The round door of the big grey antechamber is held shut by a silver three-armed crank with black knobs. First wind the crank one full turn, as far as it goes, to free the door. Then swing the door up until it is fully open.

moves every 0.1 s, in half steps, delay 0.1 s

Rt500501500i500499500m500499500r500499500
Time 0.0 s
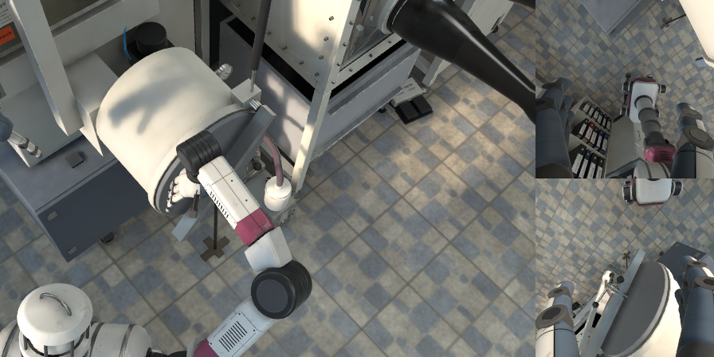C562 R485813399500600500400500505126t500425645i523574647m500574647r477574647e528774335 L366813429500600500600500495126t500576645i523426647m500426647r477426647e366762349

R503510506501498503500t500509500i500495500m500495500r500495500
R508524518503496511500t500505500
R515542530505494519500t500504500i500496500m500496500r500496500
R523558541507492527500t500502500i500496500m500496500r500496500
R525568545507490532500t500503500i500496500m500496500r500496500
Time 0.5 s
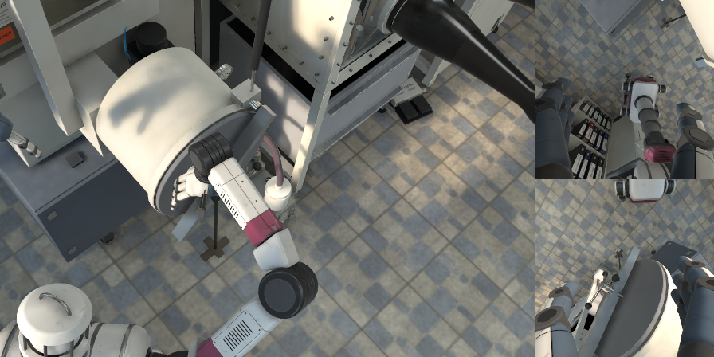C562 R487819403490599502401490502120t500431645i523568647m500568647r477568647e532778336 L366813429500600500600500495126t500576645i523426647m500426647r477426647e366762349

R525572545508488535500
R526570543509488536500t500501500i500501500m500501500r500501500
R525568540511490537500t500506502i500497501m500497501r500497501
R525564533511492537500t500501499i500499499m500499499r500499499
R523562527511492537500t500505501i500497500m500497500r500497500
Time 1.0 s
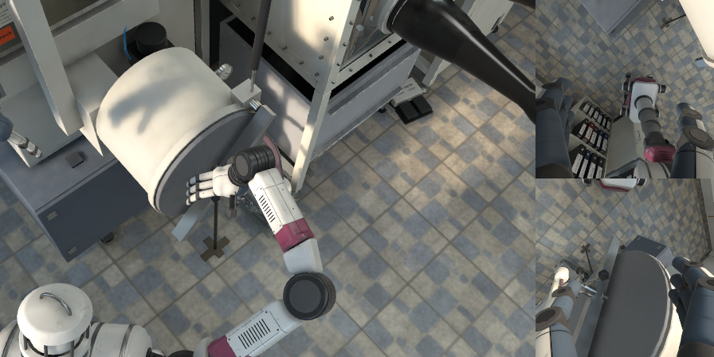C562 R493838415458590507409459490112t500435646i523565647m500565647r477565647e546795338 L366813429500600500600500495126t500576645i523426647m500426647r477426647e366762349

R523560525512494535500t500513502i500493501m500493501r500493501
R522556522512494535500t500502500i500499500m500499500r500499500
R522554518511496537500t500496498i500502499m500502499r500502499
R520552514511498537500i500504499m500504499r500504499
R519548511514500536500
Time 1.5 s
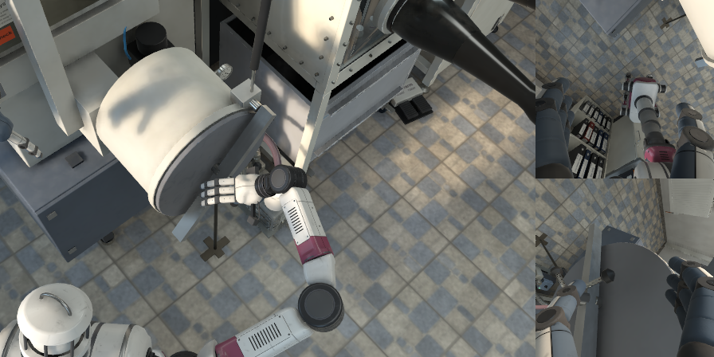C562 R499853421430570513429433480106t500438646i523562647m500562647r477562647e555812336 L366813429500600500600500495126t500576645i523426647m500426647r477426647e366762349

R518544506514500536500
R515542502514502536500t500499500
R515540502515504534500
R513538501517506535500
R511536497517506535500
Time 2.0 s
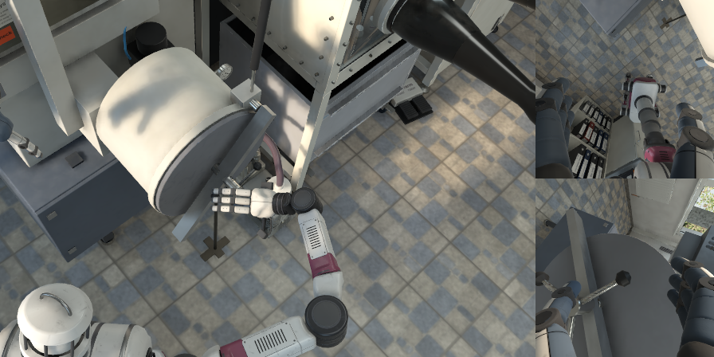C562 R503864423412542522453417470112t500434645i523564647m500564647r477564647e560826332 L366813429500600500600500495126t500576645i523426647m500426647r477426647e366762349

R510532494515508534500
R508530493516510532500
R506528494518510533500
R504528493518510533500
R502526497516512532500
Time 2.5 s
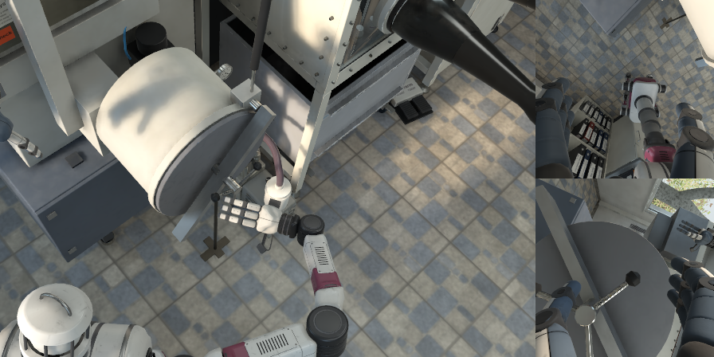C562 R505871421406508533478411459112t500434645i523564647m500564647r477564647e562837328 L366813429500600500600500495126t500576645i523426647m500426647r477426647e366762349

R499524497516514532500
R494522499515514530500
R492520502514514527500
R488516509511512520500
R487516515506508513500
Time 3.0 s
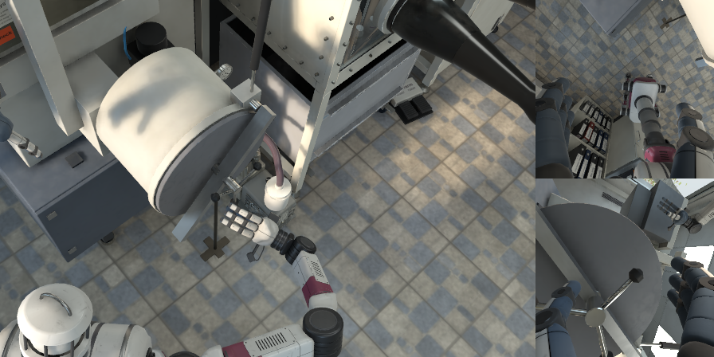C562 R503877422413476544497415448112t500434645i523564647m500564647r477564647e560847330 L366813429500600500600500495126t500576645i523426647m500426647r477426647e366762349

R490510513503504506500
R494504506
hold
hold
R499500502
R496502511
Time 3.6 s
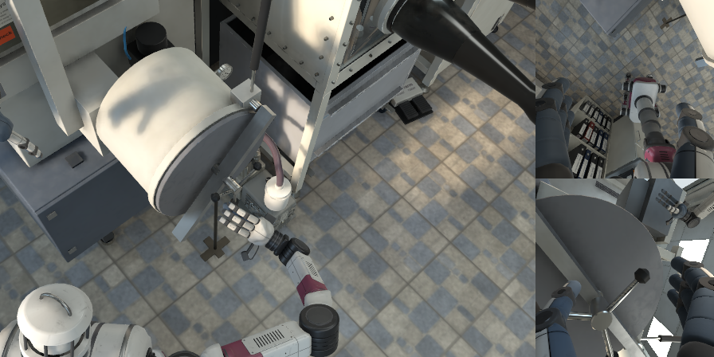C562 R502878424415473545498415447112t500434645i523564647m500564647r477564647e559849332 L366813429500600500600500495126t500576645i523426647m500426647r477426647e366762349

R494506522
R502512533
R515516541
R533514547
R550504550
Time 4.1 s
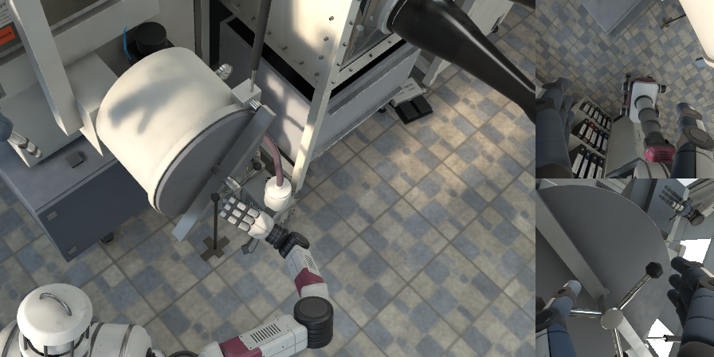C562 R503880430415473545498415447112t500434645i523564647m500564647r477564647e556851339 L366813429500600500600500495126t500576645i523426647m500426647r477426647e366762349

R561480558
R563458559t500496499
R553434549t500495498
R536414534
R514402512t500498499
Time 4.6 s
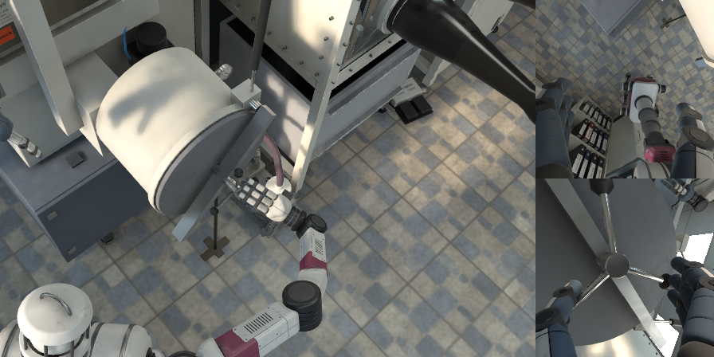C562 R517872444414474545499414448114t500433644i523564647m500564647r477564647e550850349 L366813429500600500600500495126t500576645i523426647m500426647r477426647e366762349

R495400493
R476412474t500505502
R458426457t500509503
R443450444t500512504
R431474435t500515504
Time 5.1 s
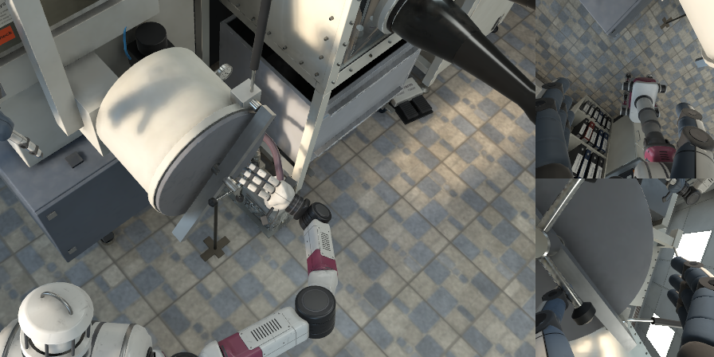C562 R513853441415474546498415448122t500424641i523564647m500564647r477564647e557841339 L366813429500600500600500495126t500576645i523426647m500426647r477426647e366762350

R429504431t500515504
R431532435t500514504
R442560445t500513503
R455580458
R476594481t500504501e491536520
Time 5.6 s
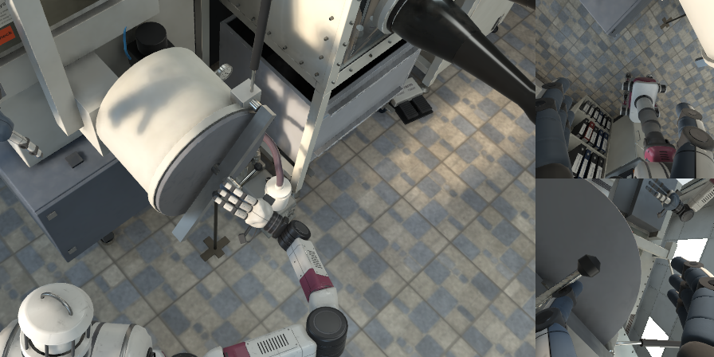C562 R498856426415474546497416445107t500439646i523564647m500564647r477564647e562841328 L366813429500600500600500495126t500576645i523426647m500426647r477426647e366762350

R495598504t500497500e484544532
R516590523t500492499e477540547
R532576537t500487498e473534551
R536554542t500483497
R535534539t500480496
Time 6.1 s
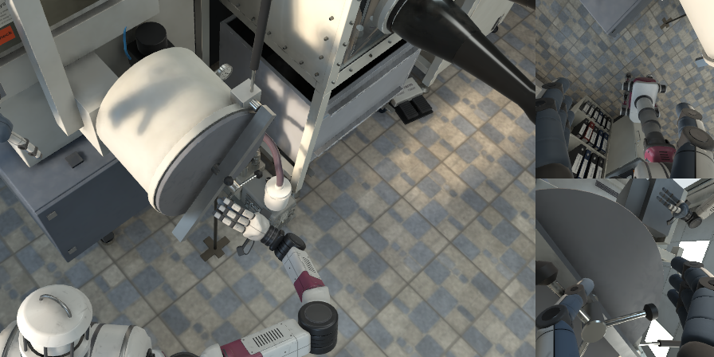C562 R500878428415474545498416446097t500449648i523564647m500564647r477564647e556851337 L366812428500600500600500495126t500576645i523426647m500426647r477426647e366761349

R531520534t500479495
R523510527t500479494
R517506522t500479493
Rt500477493
R517508522t500475492
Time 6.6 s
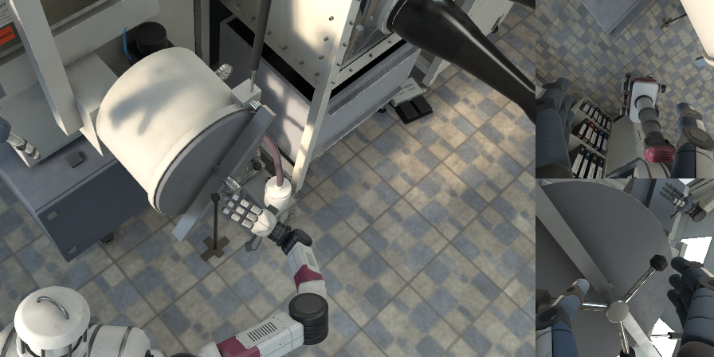C562 R504881431414473544500414449102t500444647i523564647m500564647r477564647e554852341 L365812427500600500600500495126t500576645i523426647m500426647r477426647e366761349

Rt500473491
R517508519t500489495i500496500m500496500r500496500
R521508508t500504497i500488500m500488500r500488500
R526506494t500506498
R530502471t500505499i500488500m500488500r500488500
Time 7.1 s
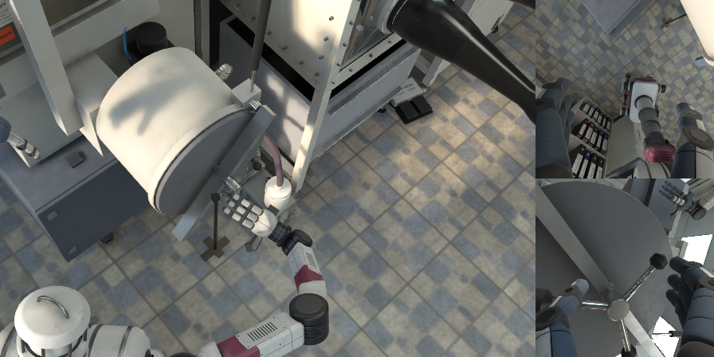C562 R505881431415473545500414450098t500445646i523560647m500560647r477560647e555852340 L366812428500600500600500495126t500576645i523426647m500426647r477426647e366761349

R527502449507500495500t500502500i500488500m500488500r500488500
R506518441505498491500t500503500i500488500m500488500r500488500
R488540454502498485500t500504500i500488500m500488500r500488500
R469556477498496476500t500507500i500489500m500489500r500489500
R459558495497494468500t500508500i500495500m500495500r500495500
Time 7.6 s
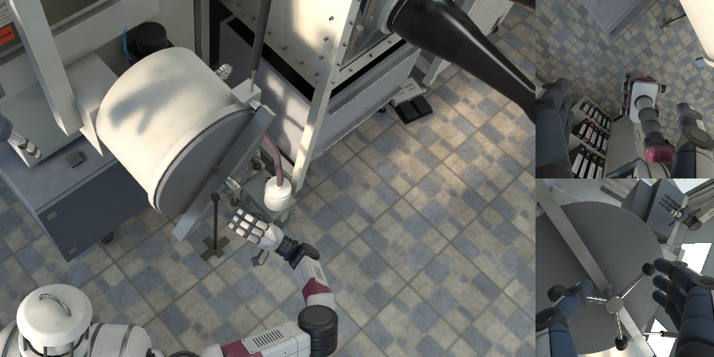C562 R509886420413478544494416447074t500450645i523542647m500542647r477542647e559850332 L366812428500600500600500495126t500576645i523426647m500426647r477426647e366761349

R456554500498492467500t500509500i500495500m500495500r500495500
R458552501498494464500t500509500
R461550503498494464500t500501500
R461550503498494464500t500510498i500493499m500493499r500493499
R459550504496494463500t500501500i500499500m500499500r500499500
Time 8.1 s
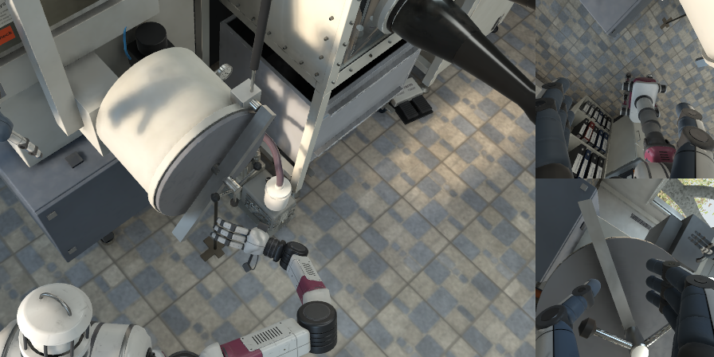C562 R497903420408509539470420447057t500460645i523534647m500534647r477534647e558848335 L366813429500600500600500495126t500576645i523426647m500426647r477426647e366761349

R454550503497494466500t500510498i500496499m500496499r500496499
R451548509496494470500t500501500i500503500m500503500r500503500
R449544512498496476500
R451536513498498483500e483508529
R454528512499498490500e484516523
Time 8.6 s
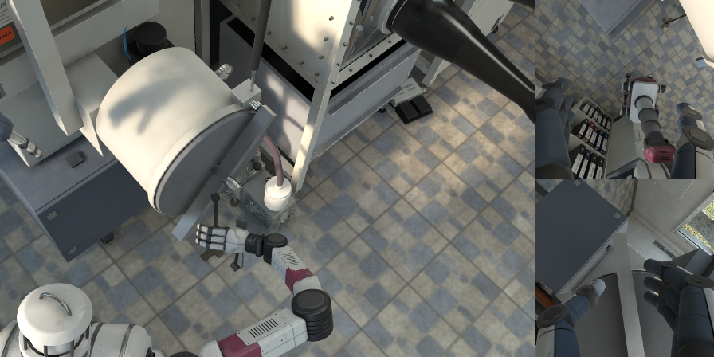C562 R485915422412533534453429447049t500466644i523532646m500532646r477533646e555847342 L366813429500600500600500495126t500576645i523426647m500426647r477426647e366761349

R458522513e486524517
R463518516e486526513
R467516513e486522513
R471512511t500504500i500496500m500496500r500496500e488516514
R476508509t500512500i500488500m500488500r500488500e491514508
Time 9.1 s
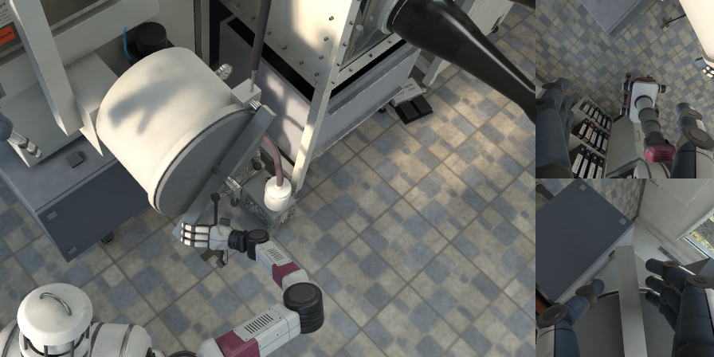C562 R474921425413537533450431447052t500465645i523534646m500534646r477534646e550853347 L366813429500600500600500495126t500576645i523426647m500426647r477426647e366761349

R484508507
R492504502t500512500i500488500m500488500r500488500
Rt500511500i500489500m500501500r500489500
Rt500503499i500499500m500498499r500499500
Rt500513495i500495498m500492498r500497498
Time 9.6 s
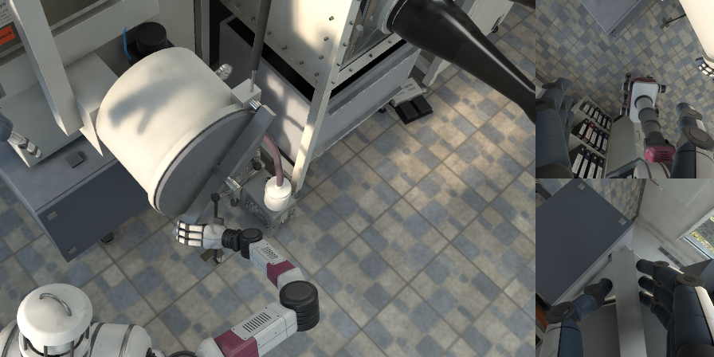C562 R470923427413537533450431447032t500475645i523523647m500525647r477521647e549855349 L366813429500600500600500495126t500576645i523426647m500426647r477426647e366762349

R498500499t500522490i500489495m500485496r500492496
R492490493497500501500t500524489i500487495m500485496r500489496
R484478484494500506500t500525489i500485495m500483495r500488496
R470460471491500511500i500487497m500485496
R454440460489498515500i500490497
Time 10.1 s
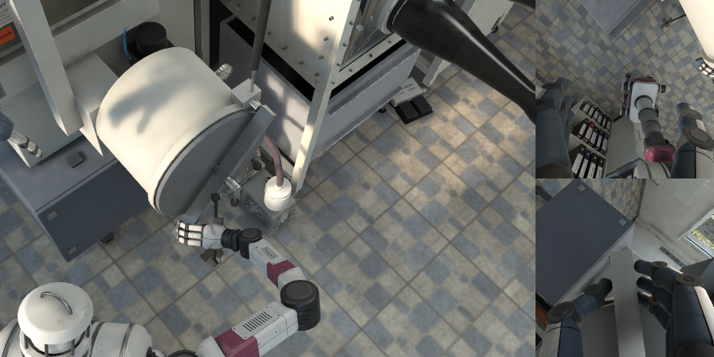C562 R470922426413537533450430449030t500474645i523519645m500522646r477518645e549854348 L366813429500600500600500495126t500576645i523426647m500426647r477426647e366762349

R439418446486496520500t500532488
R433402440484496523500
R432396442483496525500t500534487
R437392445483496525500
R441386450483496525500i500497499
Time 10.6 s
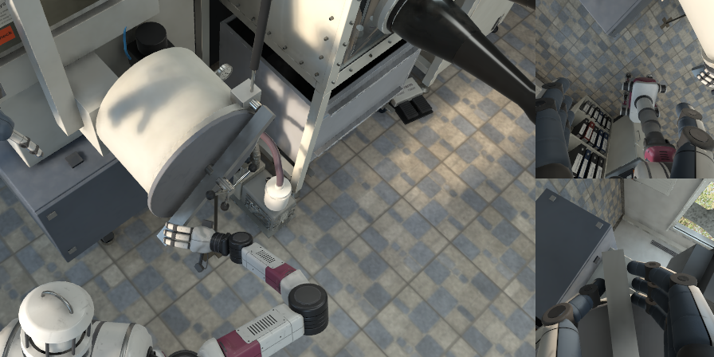C562 R458904415409528530462416462031t500468646i523512643m500516645r477514644e554847343 L367813429500600500600500495126t500576645i523426647m500426647r477426647e366762349

R445382452483496525500
R449378457485496526500
R454376460485496526500
R458372464485498526500
R462370469485498526500
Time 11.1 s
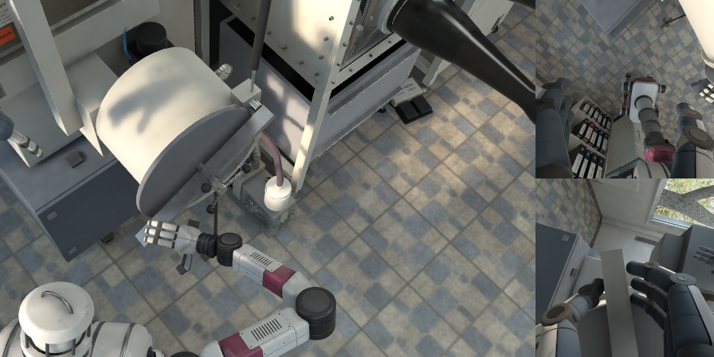C562 R448881407405516526477406476031t500467646i523511643m500515645r477513644e556842340 L367813429500600500600500495126t500576645i523426647m500426647r477426647e366762349

R469368473486496524500
R474368478486496524500
R480368484485498526500
R485366487485498526500
R491366492486500524500
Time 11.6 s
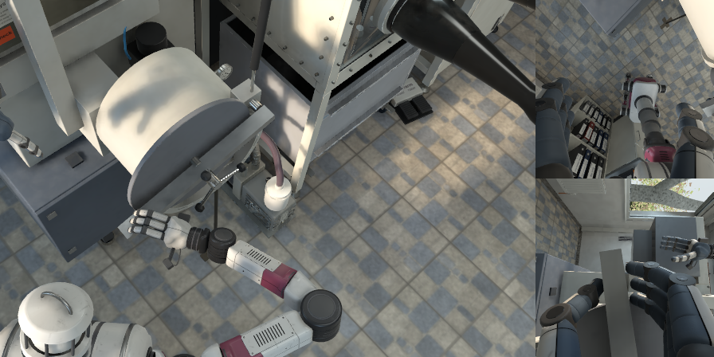C562 R442853401403502525496400493031t500466646i523510643m500515645r477512644e558835337 L366813429500600500600500495126t500576645i523426647m500426647r477426647e366762349

R495368497486500524500m500495498
R501368503486500524500
R506368506486500524500
R510368510486500524500
R514368515486500524500
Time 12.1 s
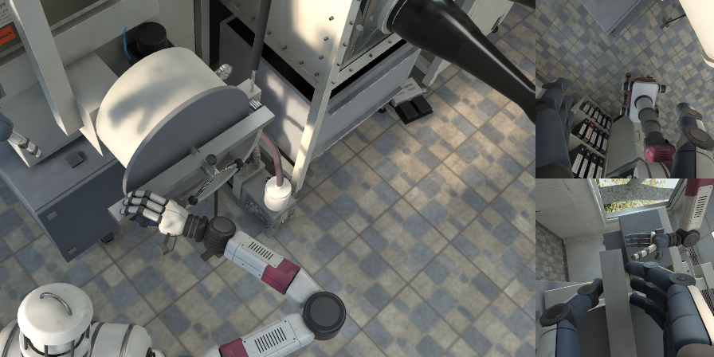C562 R441824400404489525514401509031t500466646i523510643m500514645r477512643e558828335 L366813429500600500600500495126t500576645i523426647m500426647r477426647e366762349

R521370519485502526500r500497499
R525372524485502526500
R530374529486502524500
R535376532486504524500
R539380536485504526500e489464503
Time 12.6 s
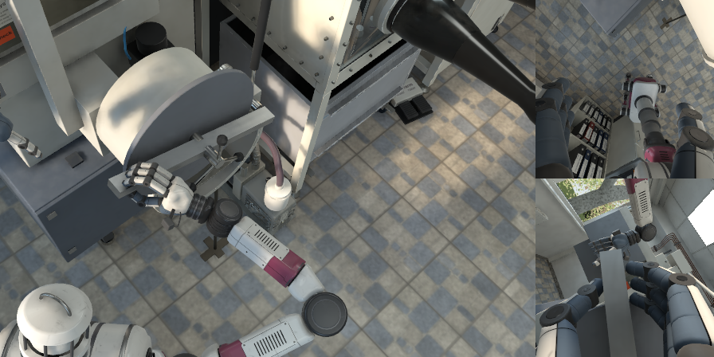C562 R446795405407475528532408525031t500466646i523510643m500514644r477512643e557820335 L366813429500600500600500495126t500576645i523426647m500426647r477426647e366762349

R543382541483504525500e489464503
R550384545483504525500e488468505
R553388549483504525500e487468506
R557392554483504525500
R562396557483504525500
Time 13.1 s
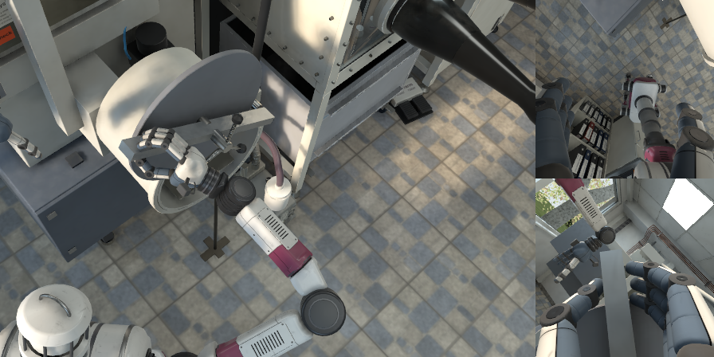C562 R455770413413464533547421539031t500466646i523510643m500514644r477512643e555812335 L366812428500600500600500495126t500576645i523426647m500426647r477426647e366762349

R564400560482504527500
R568404562482506527500
R573410565483506525500
R574416568483504525500
R574424568483506525500
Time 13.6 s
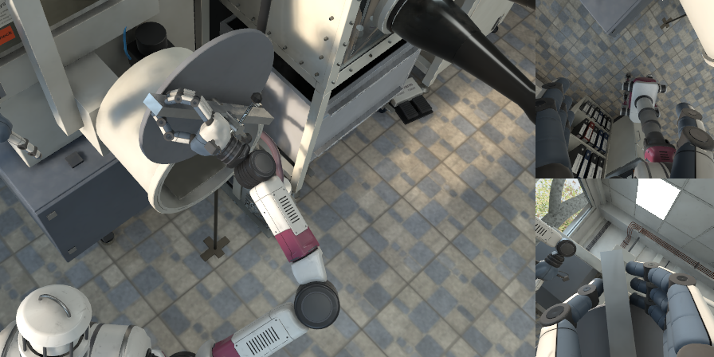C562 R470748426420455540560438551031t500467646i523511643m500515644r477512644e550803337 L366812428500600500600500495126t500576645i523426647m500426647r477426647e366762349

R570434563484506523500
R562446557486506520500
R554456550488506516500
R545464542492504514500
R538472534494504510500
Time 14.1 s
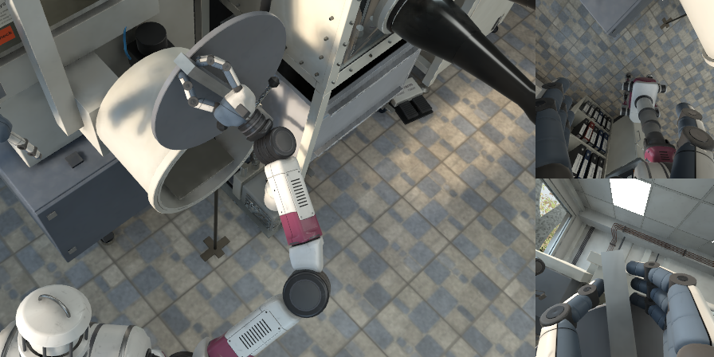C562 R483735439428449547569455557030t500467645i523511643m500515645r477512644e544797342 L366812428500600500600500495126t500576645i523426647m500426647r477426647e366762349

R527480525
hold
hold
hold
R514490512500506504500t500528492m500496499r500498499
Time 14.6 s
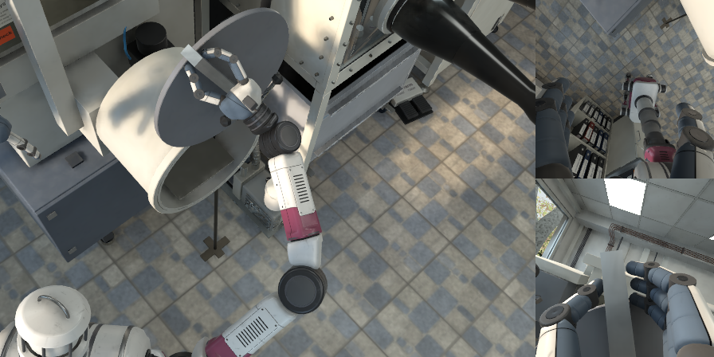C562 R486733441428449547569458559031t500467645i523511643m500515644r477512643e543796343 L366812428500600500600500495126t500576645i523426647m500426647r477426647e366762349

R508496507502506504500t500510499i500499500m500499500r500499500
R502500501503504502500t500499500i500501500m500501500r500501500
R496502495503504499500t500497500i500502500m500502500r500502500
R500502488501502498500t500496500i500503500m500503500r500503500
R508502482t500495500i500504500m500503500r500504500
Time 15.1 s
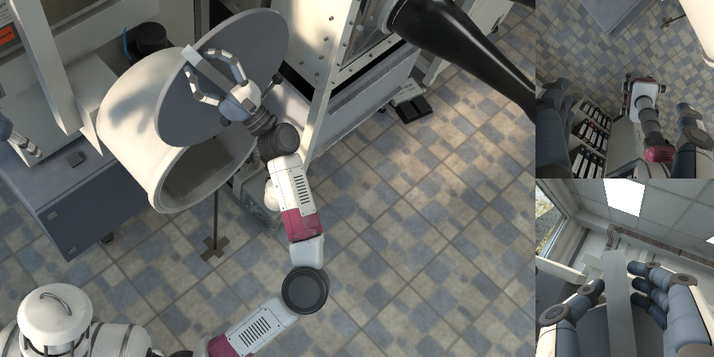C562 R486733440430447548571457556034t500465646i523513643m500517645r477514644e544797342 L366813429500600500600500495126t500576645i523426647m500426647r477426647e366762349

R521500473t500489499i500521502m500519500r500520501
R530498464t500482499i500529503m500526501r500532500
R537500457t500479500i500529504m500530502r500537501
R544500452t500481500i500527501m500526500r500528500
R549500447i500519500m500517500r500515500
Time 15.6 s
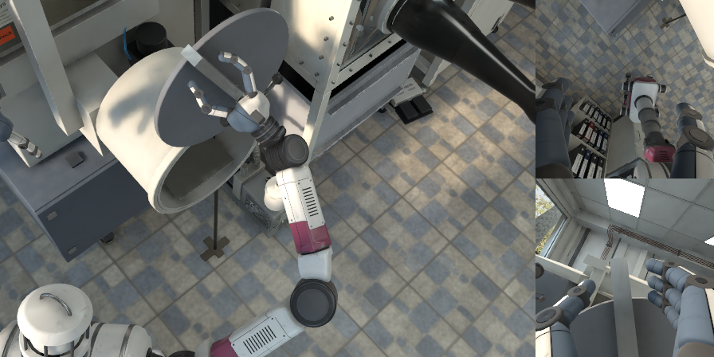C562 R491734433430448548571456556074t500450645i523538647m500541647r477543646e549798335 L366813429500600500600500495126t500576645i523426647m500426647r477426647e366762349

R551498444t500496499
R547498446
R539500456i500503500
R528502468
R519500479
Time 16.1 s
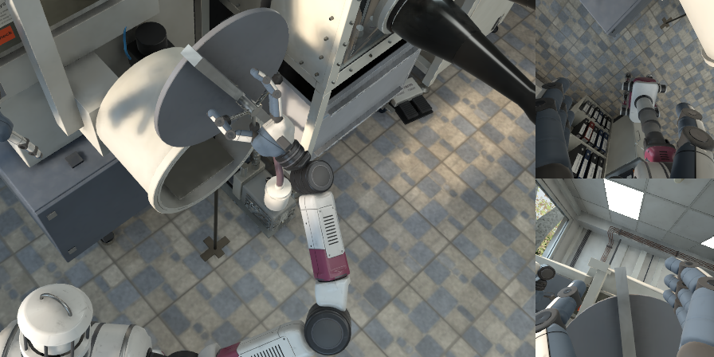C562 R504734419430448548571456556099t500441645i523557647m500558647r477558646e556803323 L366813429500600500600500495126t500576645i523426647m500426647r477426647e366762349

R510500490
hold
R500498500
hold
hold
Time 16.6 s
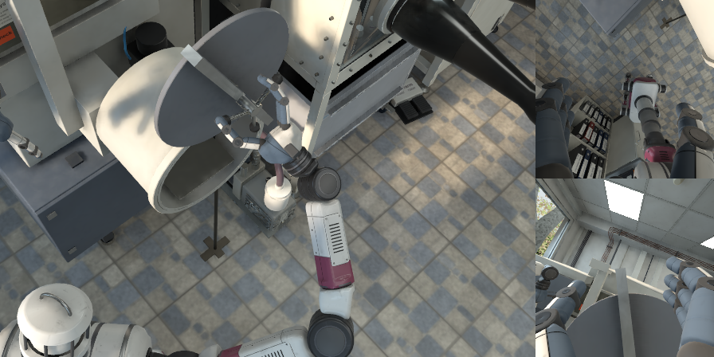C562 R507734416429448548570456556099t500441645i523558647m500558647r477558646e557804320 L366813429500600500600500495126t500576645i523426647m500426647r477426647e366762349

hold
R500500500
hold
hold
hold
